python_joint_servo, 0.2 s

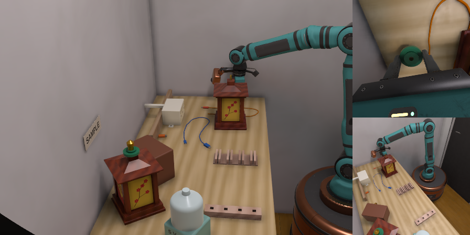R joints 43 3 108 0 68 -33, 507 -410 846, 0 0 -100, 17 99 0, 53. Camera 984 1448 1723, -7 -88 -46, -99 10 -5
arm.servo_j([0.743, 0.054, 1.893, -0.001, 1.195, -0.573])
arm.gripper.move(0.053)

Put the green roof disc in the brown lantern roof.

arm.servo_j([0.715, 0.023, 1.808, 0.000, 1.313, -0.417])
arm.gripper.move(0.043)
